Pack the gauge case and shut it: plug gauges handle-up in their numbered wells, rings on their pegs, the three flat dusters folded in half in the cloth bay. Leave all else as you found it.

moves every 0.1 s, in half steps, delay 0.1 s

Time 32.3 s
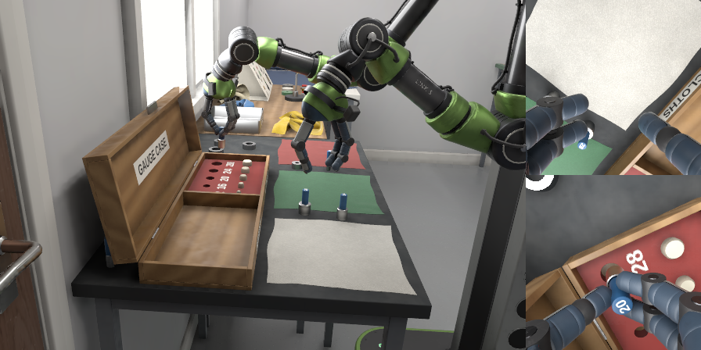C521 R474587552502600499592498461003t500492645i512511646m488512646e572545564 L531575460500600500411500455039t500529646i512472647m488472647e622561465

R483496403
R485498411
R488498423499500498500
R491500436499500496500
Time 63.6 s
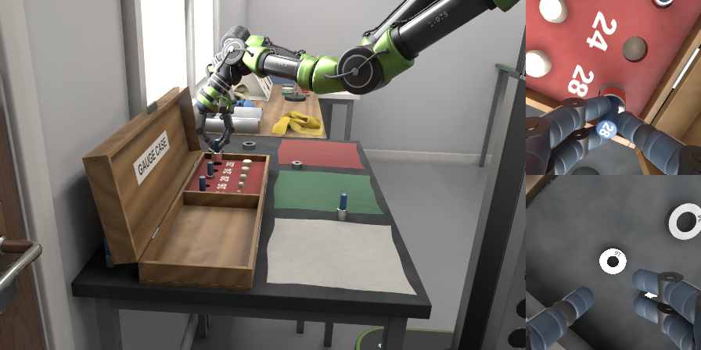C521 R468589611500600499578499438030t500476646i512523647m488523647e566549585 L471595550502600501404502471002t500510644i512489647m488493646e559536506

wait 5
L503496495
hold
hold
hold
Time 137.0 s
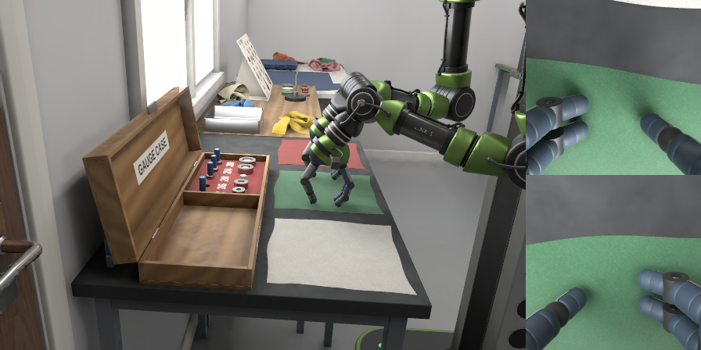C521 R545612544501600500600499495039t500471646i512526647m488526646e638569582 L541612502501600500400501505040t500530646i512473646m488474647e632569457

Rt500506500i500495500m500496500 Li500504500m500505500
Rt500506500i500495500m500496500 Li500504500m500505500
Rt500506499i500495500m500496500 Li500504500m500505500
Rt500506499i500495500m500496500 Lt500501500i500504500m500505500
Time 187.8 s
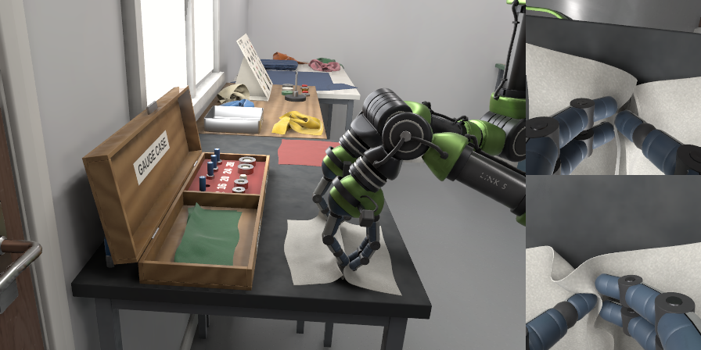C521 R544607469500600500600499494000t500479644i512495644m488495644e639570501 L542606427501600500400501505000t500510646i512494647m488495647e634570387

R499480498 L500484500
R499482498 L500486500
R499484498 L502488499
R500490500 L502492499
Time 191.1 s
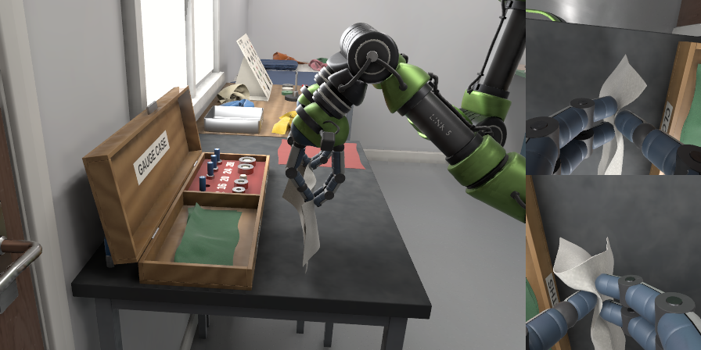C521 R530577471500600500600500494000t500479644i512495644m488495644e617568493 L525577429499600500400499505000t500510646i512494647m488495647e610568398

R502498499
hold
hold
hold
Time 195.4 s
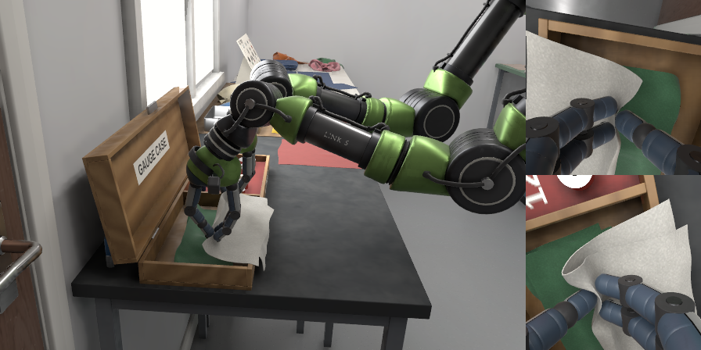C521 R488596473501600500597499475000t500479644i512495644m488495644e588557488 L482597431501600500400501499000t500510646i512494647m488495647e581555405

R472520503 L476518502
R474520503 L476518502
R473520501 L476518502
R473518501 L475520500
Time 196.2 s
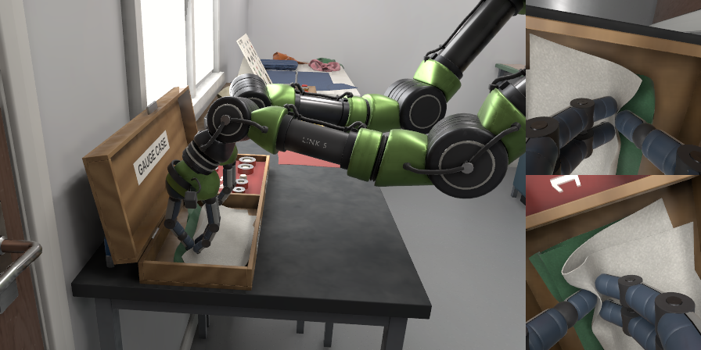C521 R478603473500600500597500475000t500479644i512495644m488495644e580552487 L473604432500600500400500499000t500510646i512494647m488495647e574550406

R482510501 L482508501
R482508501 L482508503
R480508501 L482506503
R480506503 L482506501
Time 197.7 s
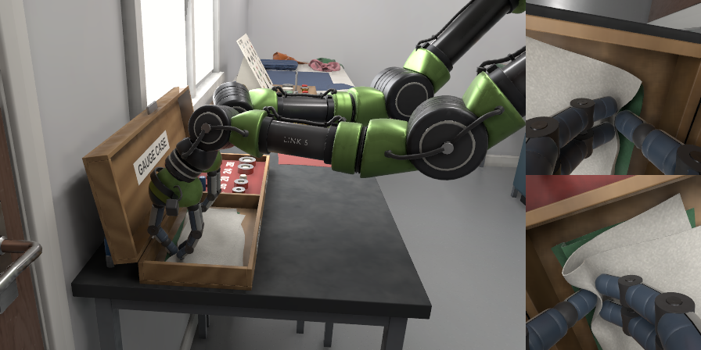C521 R471607473500600500597500475000t500479644i512495644m488495644e573546486 L466607432500600500400500499000t500510646i512494647m488495647e567545408

Rt500496501i500524502m500524502 Lt500508499i500489499m500488499
Rt500494501i500521501m500521501 Lt500509500i500488500m500487500
Rt500496501i500518500m500518500
hold
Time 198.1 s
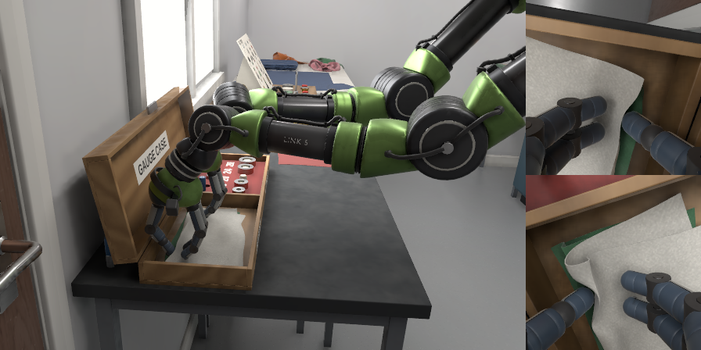C521 R471607473500600500597500475024t500475645i512517646m488517646e573546486 L466607432500600500400500499015t500517645i512485646m488485646e567545408

hold
hold
hold
R502492501 L502492499
R502486499 L502486499
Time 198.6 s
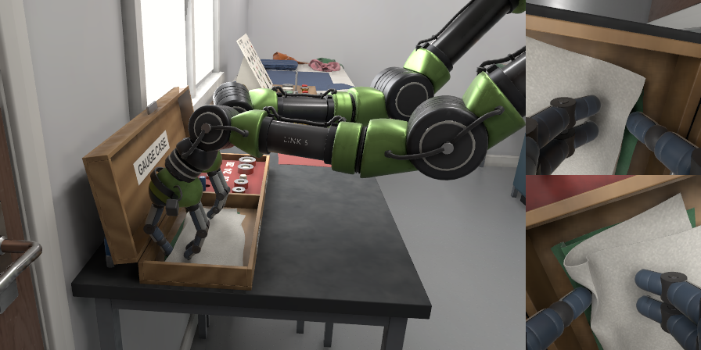C521 R471607473500600500597500475034t500474645i512525646m488525646e573546486 L466607432500600500400500499020t500519645i512482647m488482647e567545408

R502480499 L502480499
R502478499 L504478499
R502478499 L504478499
R502478501 L504478499
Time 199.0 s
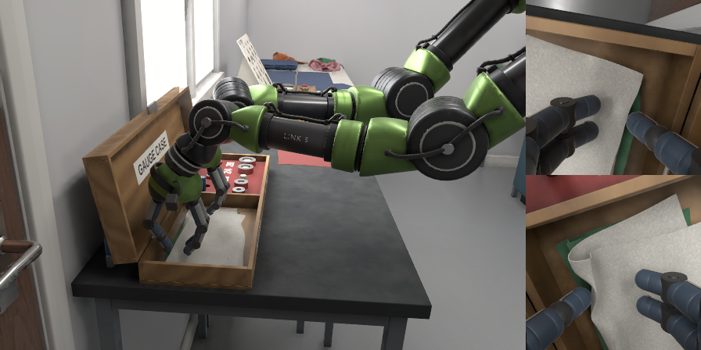C521 R471604473500600500597500475034t500474645i512525646m488525646e573546487 L466604432500600500400500499020t500519645i512482647m488482647e567545408

R502476501 L504478501
R504476501 L506476500
R506478500 L508476500
R508478500 L510476499
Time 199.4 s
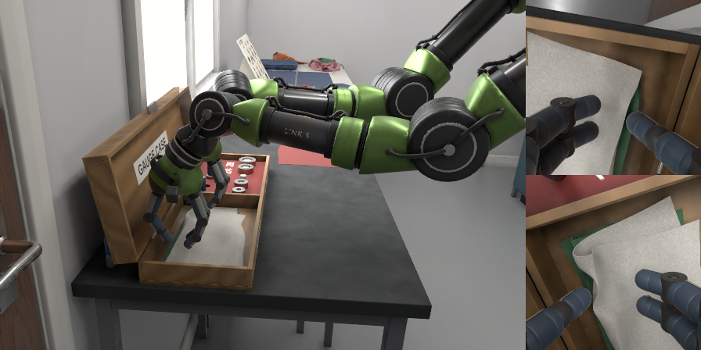C521 R471601474500600500597500475034t500474645i512525646m488525646e573546487 L467601432500600500400500499020t500519645i512482647m488482647e568545408

R512476499 L514474498
R516472500 L518472499
R520468499 L524470498
R522466498 L527468499
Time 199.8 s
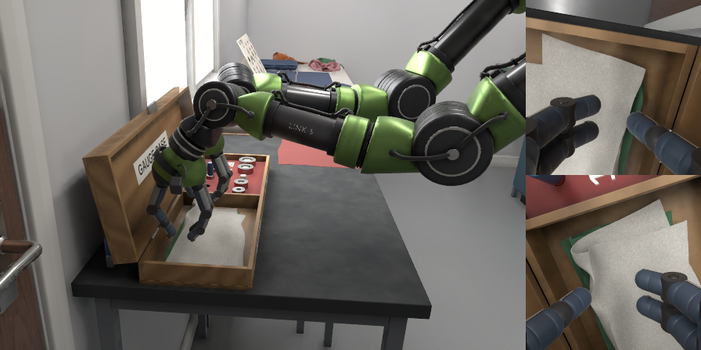C521 R473597473500600500597500475034t500474645i512525646m488525646e574547487 L469597432500600500400500499020t500519645i512482647m488482647e569547407

R522466498 L527468499
R522470498 L525470500
R518476499 L520476499
R514482498 L514480498
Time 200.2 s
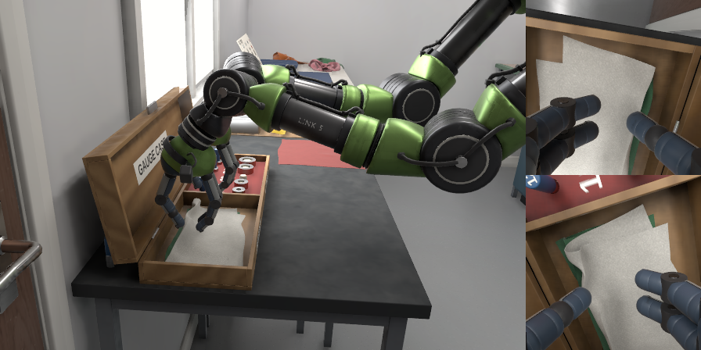C521 R476592473500600500597500475034t500474645i512525646m488525646e577549487 L473592432500600500400500499020t500519645i512482647m488482647e573549407

L510488499
R506494498
hold
hold
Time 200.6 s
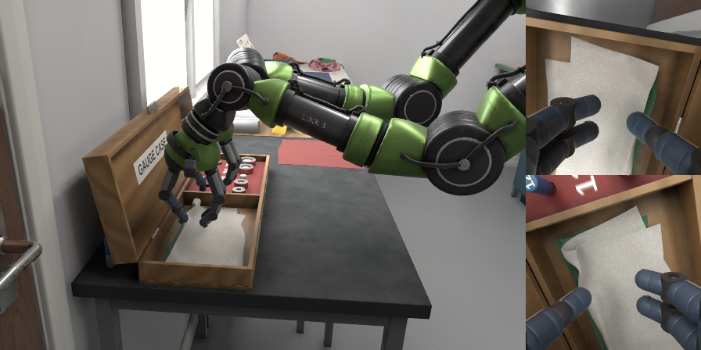C521 R477590473500600500597500475034t500474645i512525646m488525646e578550487 L474590432500600500400500499020t500519645i512482647m488482647e573550407

hold
R504500501499498502500t500492500i500508500m500508500
R507500502499498504500
R509502504498496507500
R511504503498494509500
R513506503497492511500
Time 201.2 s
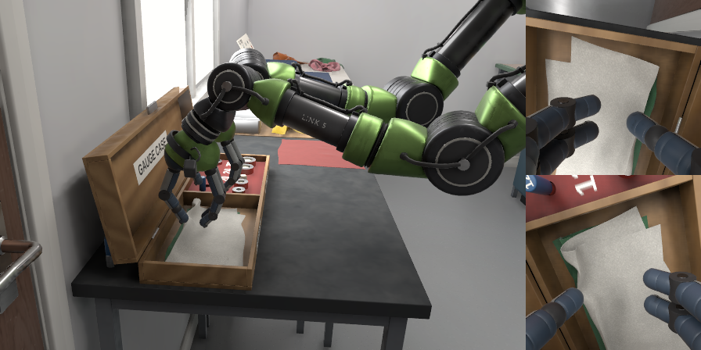C521 R478591473498600499597502476049t500467645i512533646m488533646e580552488 L474590432500600500400500499020t500519645i512482647m488482647e573550407

R516510504497492513500
R516510504496492516500
R518512506496490516500
R518512506496490516500
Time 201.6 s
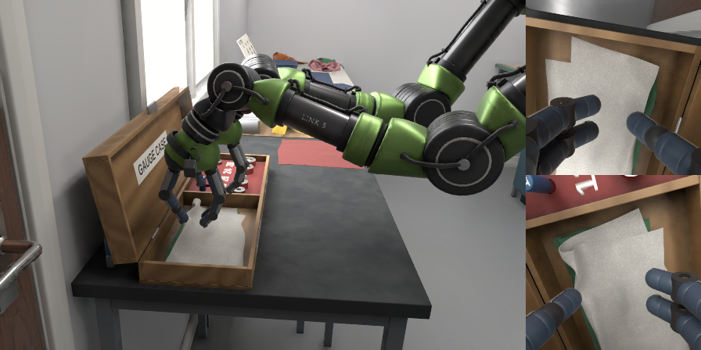C521 R479592474492600497598508480050t500466645i512533646m488533646e585555489 L474590432500600500400500499020t500519645i512482647m488482647e573550407

R518512506496490516500
R518512504496490516500
R516512504496490516500
R513514503495492514500
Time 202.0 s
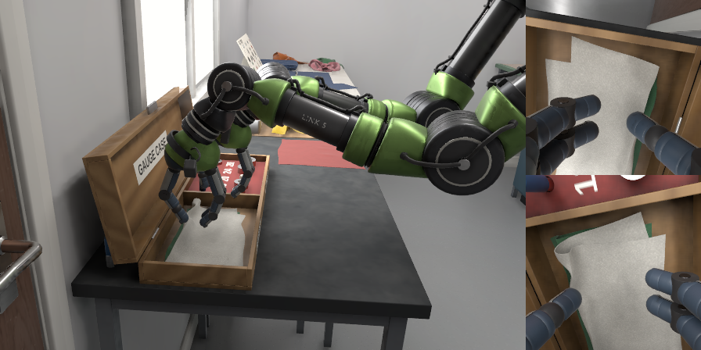C521 R482594475483598494598516485050t500466645i512533646m488533646e592559491 L474590432500600500400500499020t500519645i512482647m488482647e573550407

R513516503497494511500
R511520501498496507500
R509522502
R507526502
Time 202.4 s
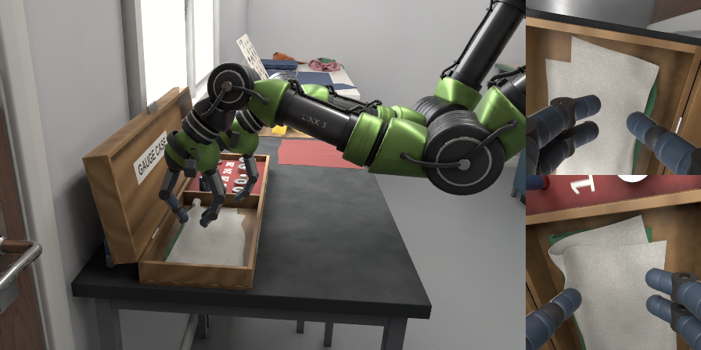C521 R483597475477597491597522489050t500466645i512533646m488533646e597562493 L474590432500600500400500499020t500519645i512482647m488482647e573550407

R506528500
R504528501
R504526501
R504524501
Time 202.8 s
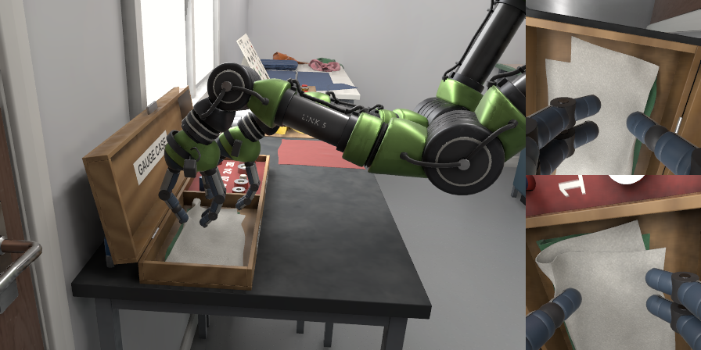C521 R484602475477597491597522489050t500466645i512533646m488533646e599563493 L474590432500600500400500499020t500519645i512482647m488482647e573550407

R504520501
R504516499
R504512499
R504508499
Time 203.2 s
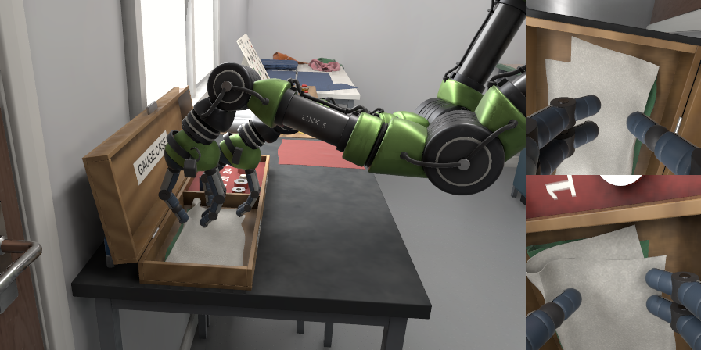C521 R484605475477597491597522489050t500466645i512533646m488533646e600563493 L474590432500600500400500499020t500519645i512482647m488482647e573550407

R502506499
R502504499
R502504499
R502504499
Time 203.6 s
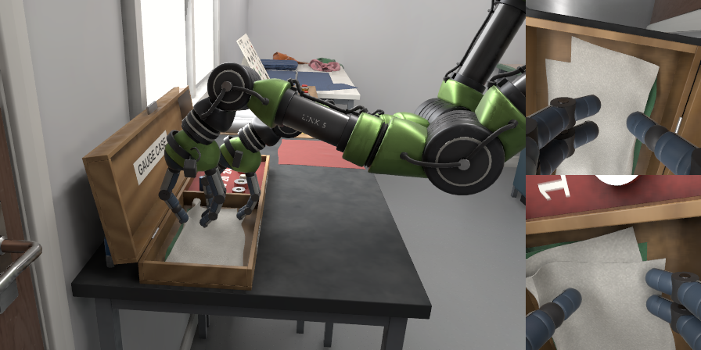C521 R484607475477597491597522489050t500466645i512533646m488533646e600563493 L474590432500600500400500499020t500519645i512482647m488482647e573550407

R502504499
hold
hold
hold
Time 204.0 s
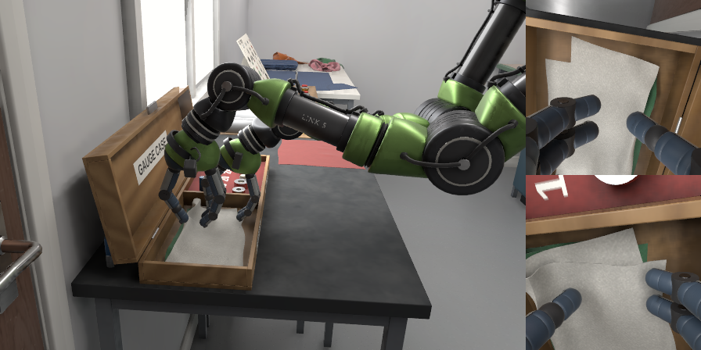C521 R484608475477597491597522489050t500466645i512533646m488533646e600563493 L474590432500600500400500499020t500519645i512482647m488482647e573550407

hold
R502500499
R502500501
R501500504
R502500506i500500501
R502500506
R502500506
R502500508
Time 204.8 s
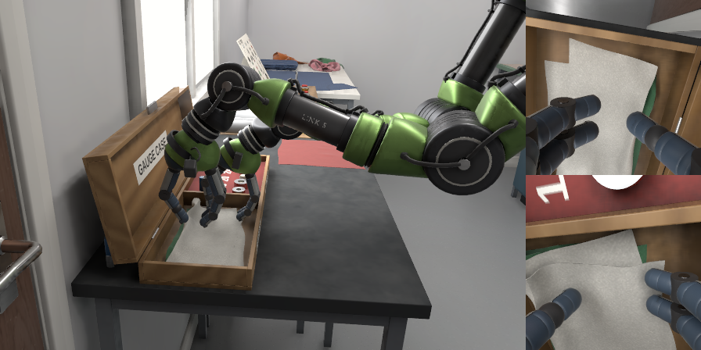C521 R484608476477597491597522489050t500466645i512532647m488533646e600563493 L474590432500600500400500499020t500519645i512482647m488482647e573550407

R502500508
R502500508
R502500506i500502500
R502500506
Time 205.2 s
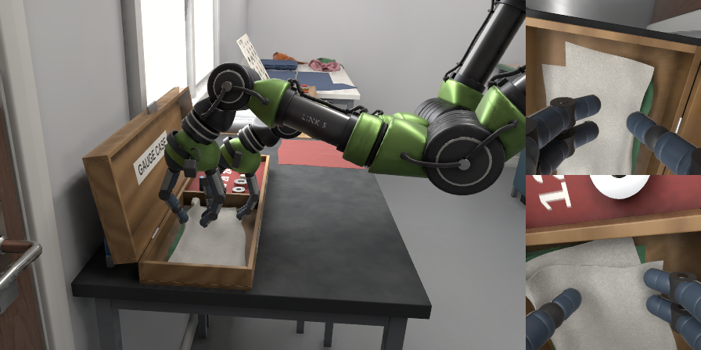C521 R484608477477597491597522489049t500466645i512532647m488533646e600563494 L474590432500600500400500499020t500519645i512482647m488482647e573550407

R501500504
Ri500502500
hold
Ri500502500
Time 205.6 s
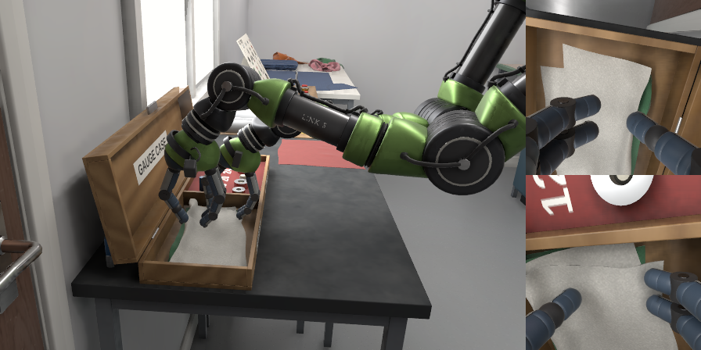C521 R484608478477597491597522489050t500466645i512533646m488533646e600563494 L474590432500600500400500499020t500519645i512482647m488482647e573550407

hold
Ri500502501
L504500499t500509500i500492500m500492500
Ri500502501 L504502499502498501500t500517500i500483500m500483500
L506506498503498505500t500524500i500476500m500476500
L506506498t500527500i500473500m500473500
L508508500504500507500t500528500i500472500m500472500
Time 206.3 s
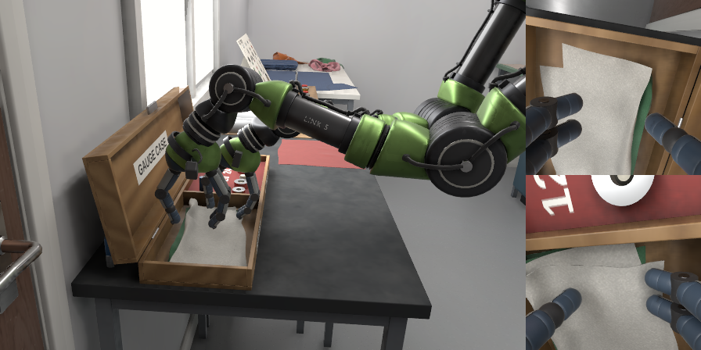C521 R484608478477597491597522489050t500466645i512533647m488533646e600563494 L474591432498600501400498498066t500542646i512460647m488459647e575551406

Ri500503500 L508506500504500507500t500523500i500476500m500477500
L508508500506500507500i500485499m500485499
L508508500
Ri500502501 L508508500503500505500
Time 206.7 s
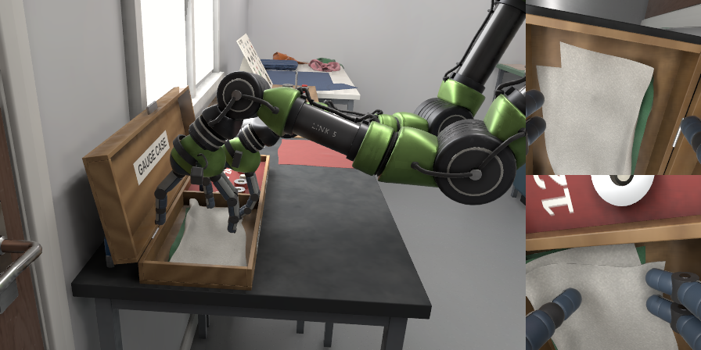C521 R484608478477597491597522489050t500466645i512533646m488533646e600563494 L475592432495600504400495498109t500564646i512437647m488438647e577553405

L508508500504500507500
L508508500504498507500
L508508498506498507500
L508508498
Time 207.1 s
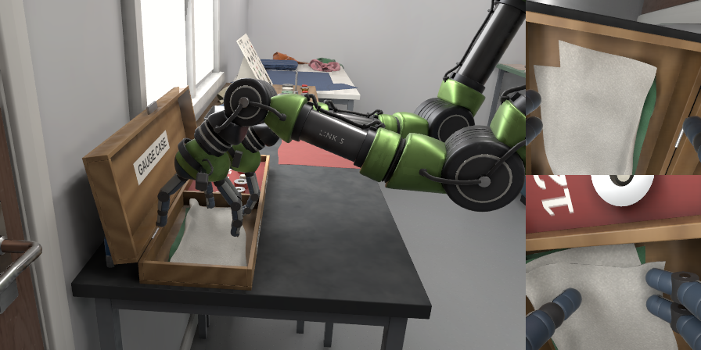C521 R484608478477597491597522489050t500466645i512533647m488533646e600563494 L476594432492600506400492498112t500565646i512436647m488436646e580555404

L506508498503500505500
L506506500504500507500
L506506500504500507500
L508508500504500507500
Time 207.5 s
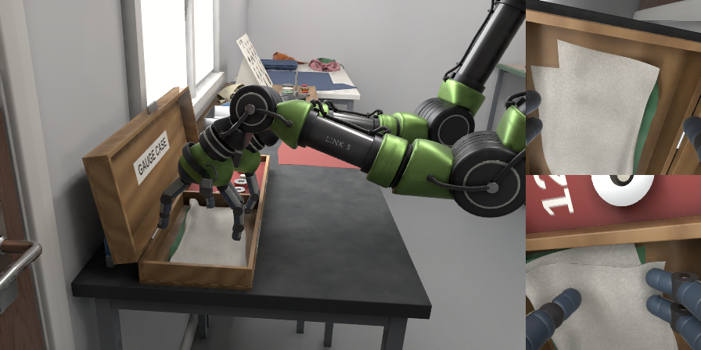C521 R484608478477597491597522489050t500466645i512533647m488533646e600563494 L477595432488599508401489497112t500565646i512436647m488436646e582556403

L508508498503500505500
Ri500501500 L506508498505500505500
L506508498505498505500
L506510500503498505500
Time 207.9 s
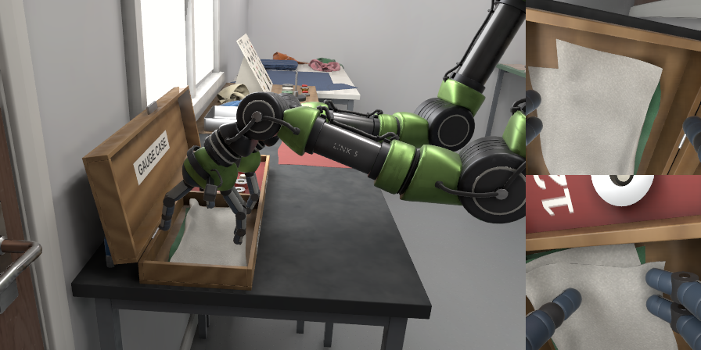C521 R484608478477597491597522489050t500466645i512533647m488533646e600563494 L477597432485598510401486497112t500565646i512436647m488436646e585558402

L506510500
L506512500501500502500
L506514500
L506514500
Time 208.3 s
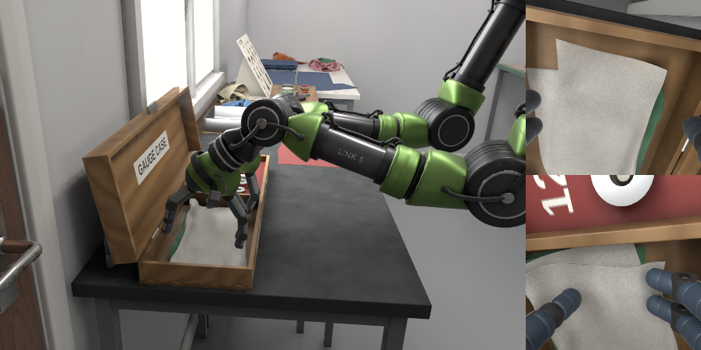C521 R484608478477597491597522489050t500466645i512533647m488533646e600563494 L478599432483598511401484496112t500565646i512436647m488436646e587559402

L506514498
L506514498
L504514499
L504514499
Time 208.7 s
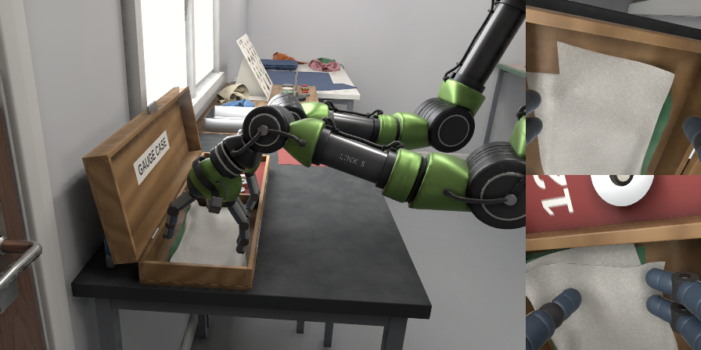C521 R484608478477597491597522489050t500466645i512533647m488533646e600563494 L479601432484598511401484496112t500565646i512436647m488436646e588560402

L504514501
L504512501
L504512501
L504510499
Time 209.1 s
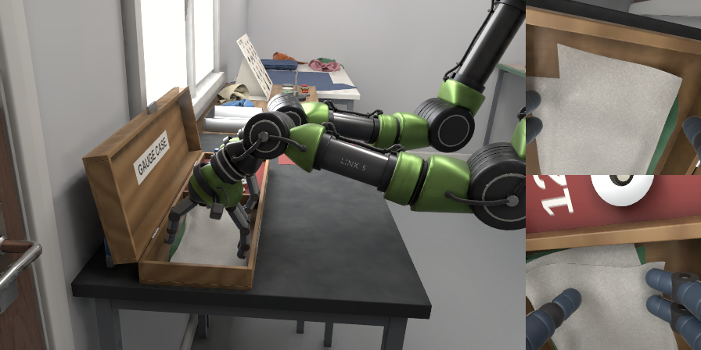C521 R484608478477597491597522489050t500466645i512533647m488533646e600563494 L479604432484598511401484496112t500565646i512436647m488436646e588560401

hold
hold
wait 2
Ri500500501 L500500500
L498502501
